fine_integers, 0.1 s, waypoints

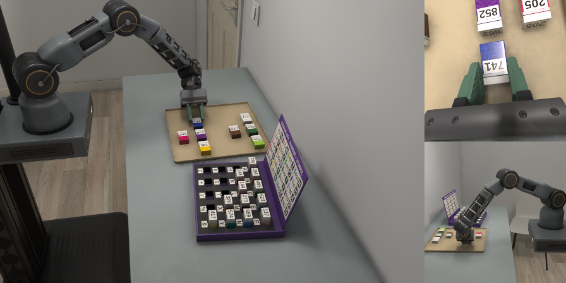R 554 63 29, 2 -73 -69, -100 -3 0, 34. Base. Camera 383 -1138 804, 15 79 -59, 98 -18 2
55385,6264,2922,17702,-17180,7630,3361,0,0,0

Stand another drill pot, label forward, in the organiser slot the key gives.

55406,6254,4064,17700,-17178,7627,2933,2,0,2
